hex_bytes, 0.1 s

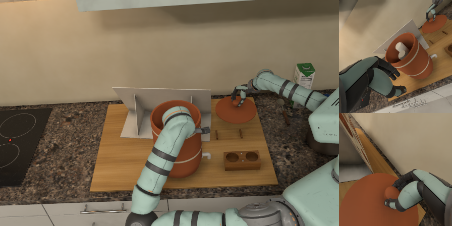R 243 1022 1213, -28 95 -14, -47 0 88, 27, tips 13 20 104, 17 60 105, 3 59 105. L -34 781 741, 0 100 0, 28 0 -96, 25, tips 12 -20 105, 18 -58 105, 3 -58 105. Base. Camera 1127, -5 66 75, 100 7 0

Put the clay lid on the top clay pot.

8097FD7DE800800800D8B800800800800800800800800800800800800800800800AED800800800800800800800800800800800800
